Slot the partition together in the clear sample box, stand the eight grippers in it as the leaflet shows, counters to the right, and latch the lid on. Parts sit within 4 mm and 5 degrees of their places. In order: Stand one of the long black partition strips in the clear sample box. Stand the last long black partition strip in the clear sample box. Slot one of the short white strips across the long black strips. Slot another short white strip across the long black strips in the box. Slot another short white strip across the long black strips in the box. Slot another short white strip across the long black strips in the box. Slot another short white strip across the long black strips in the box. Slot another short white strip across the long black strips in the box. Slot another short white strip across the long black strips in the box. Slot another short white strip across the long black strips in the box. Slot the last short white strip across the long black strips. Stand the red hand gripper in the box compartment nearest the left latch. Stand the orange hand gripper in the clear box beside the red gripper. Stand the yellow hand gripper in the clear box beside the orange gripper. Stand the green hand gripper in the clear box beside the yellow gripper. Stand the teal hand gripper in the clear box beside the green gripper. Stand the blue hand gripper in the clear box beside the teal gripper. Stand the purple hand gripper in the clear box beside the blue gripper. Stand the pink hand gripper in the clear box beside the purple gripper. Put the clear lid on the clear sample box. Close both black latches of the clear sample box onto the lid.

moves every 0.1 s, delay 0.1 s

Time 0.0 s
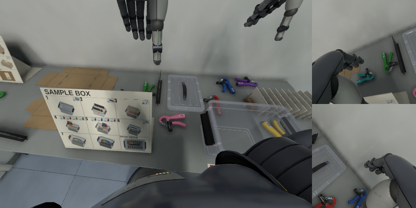C553 R586530349500600500477500597096t515488623i521606624m504606625r487607622l472604602e630534279 L498527314500600500523500403096t515512623i521394624m504394625r487393622l472396602e424491280

hold
R500497500 L500497500
R500491500e500491500 L500491500e500491500
R499482500e500482500 L500483500e500482500
R499476499e500477500 L499476499e500478500
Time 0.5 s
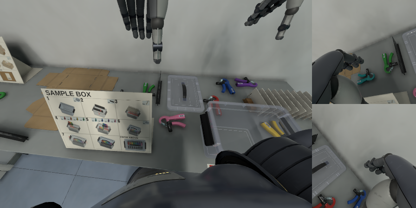C553 R586529349500600500477500597096t515488623i521606624m504606625r487607622l472604602e630535279 L498526314500600500523500403096t515512623i521394624m504394625r487393622l472396602e424492279

R500474499e499477501 L499474499e500478499
R500476500e499478501 L500477500e500478499
R500479500e500479500 L500479500e500479500
R500481500e500480499 L500480500e500480500
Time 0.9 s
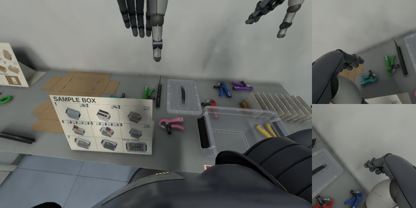C553 R586528349500600500477500597096t515488623i521606624m504606625r487607622l472604602e630533280 L498525314500600500523500403096t515512623i521394624m504394625r487393622l472396602e424490279

R500483500e501482499 L500482500e500481500
R500488499e502486498 L500488500e499483502
R500495499
hold
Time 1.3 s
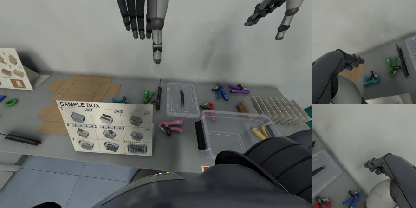C553 R586530349500600500477500597096t515488623i521606624m504606625r487607622l472604602e630535280 L498527314500600500523500403096t515512623i521394624m504394625r487393622l472396602e424491280

hold
hold
R499499500
hold
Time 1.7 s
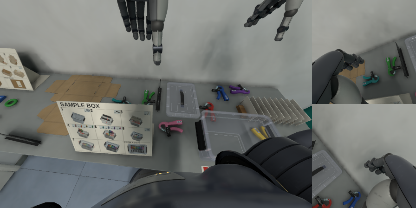C553 R586530349500600500477500597096t515488623i521606624m504606625r487607622l472604602e630534279 L498527314500600500523500403096t515512623i521394624m504394625r487393622l472396602e424491280

Li501500500r500505501
Lm501500500r500528499l501515506
Li502500500m502500500r501560478l505546502
Lr502560452l507564478
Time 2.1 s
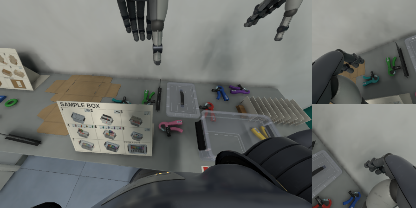C553 R586530349500600500477500597096t515488623i521606624m504606625r487607622l472604602e630534279 L498527314500600500523500403096t515512623i522395624m505394625r486424620l473413609e424491280

Lr504536447l506549454
Ll503521458
Ll500500478
Ll500499493
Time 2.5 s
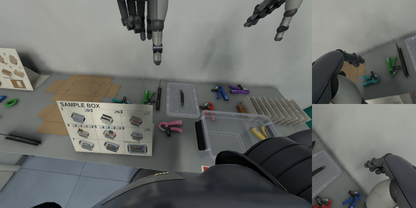C553 R586530349500600500477500597096t515488623i521606624m504606625r487607622l472604602e630534279 L498527314500600500523500403096t515512623i523394624m506394625r490460568l478462565e424491280

Lr500500499l500499497
Ri501500500r500495501 Ll501500497
Rm501500500r500472499l501485506
Ri502500500m502500500r501440477l505454502
Rr502440452l507436478
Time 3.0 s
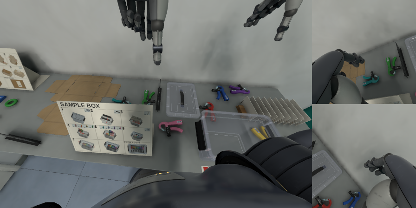C553 R586530349500600500477500597096t515488623i522605624m504606625r487598623l472602604e630534279 L498527314500600500523500403096t515512623i523394624m506394625r490460566l479461560e424491280

Rr504464447l506451454
Rr502491466l504479458
Rl501499476
Rr500501497
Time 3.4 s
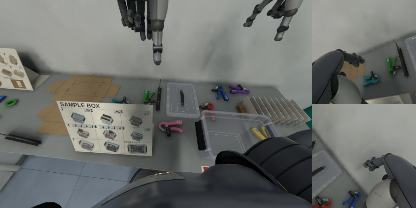C553 R586530349500600500477500597096t515488623i523606624m506606625r490540570l478537568e630534279 L498527314500600500523500403096t515512623i523394624m506394625r490460566l479461560e424491280

Rr500500498l500501497
Rr500500499l501500498 L500501499499500499500
L502503499497500497500
L503506498495500494500
